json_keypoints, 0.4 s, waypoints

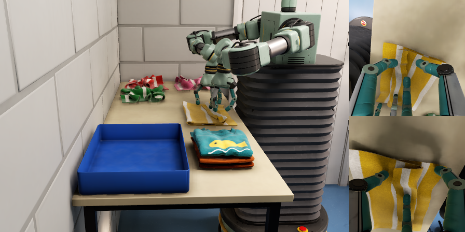R 353 -32 28, 3 1 -100, -92 39 -3, 91, tips 0 -52 147, 63 36 147, -31 18 147. L 338 179 75, 7 1 -100, 67 74 5, 46, tips 0 31 147, 27 -15 147, -27 -16 147. Base. Camera 600 1597 506, -5 -95 -31, -100 5 1
{"right": {"points": [348.8, -32.7, 148.2, 404.1, -53.1, 29.8, 301.7, -10.1, 26.7], "thumb": [0.0, -52.2, 146.6], "index": [63.0, 36.1, 146.7], "middle": [-30.9, 17.9, 146.6]}, "left": {"points": [330.2, 178.0, 194.6, 360.2, 203.4, 76.6, 316.0, 154.8, 73.2], "thumb": [0.0, 30.6, 146.7], "index": [26.8, -15.4, 146.8], "middle": [-27.0, -15.5, 146.7]}, "base": [0.0, 0.0, 0.000]}

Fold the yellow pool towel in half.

{"right": {"points": [349.0, -31.9, 156.6, 404.2, -52.5, 38.3, 301.9, -9.6, 35.2], "index": [63.2, 36.1, 146.7], "middle": [-31.3, 18.2, 147.0]}, "left": {"points": [330.1, 178.1, 194.6, 360.1, 203.4, 76.6, 316.0, 155.0, 73.2], "index": [27.3, -15.6, 146.7], "middle": [-27.0, -15.6, 146.7]}}
